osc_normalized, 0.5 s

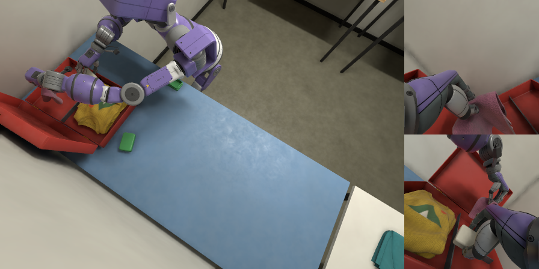R 484 -172 917, 42 0 -91, 87 26 41, 40, tips 15 17 124, 21 72 125, 4 72 125, -12 73 122. L 664 -170 1017, 15 -34 -93, -44 82 -37, 4, tips 16 -32 124, 21 -50 126, 9 -51 127, -13 -48 122. Base. Camera 480 667 1899, -26 -21 -94, -78 62 8

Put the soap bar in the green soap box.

[0.000, 0.000, 0.000, 0.000, 0.000, 0.000, 0.48, 0.000, 0.000, 0.000, 0.000, 0.000, 0.000, 0.000, 0.000, 0.000, 0.000, 0.000, 0.000, 0.000, 0.000, 0.000, 0.000, 0.000, 0.000, 1.00, 0.000, 0.000, 0.000, 0.000, 0.000, 0.000, 0.000, 0.000, 0.000, 0.000, 0.000, 0.000, 0.114, -0.219, -0.021]
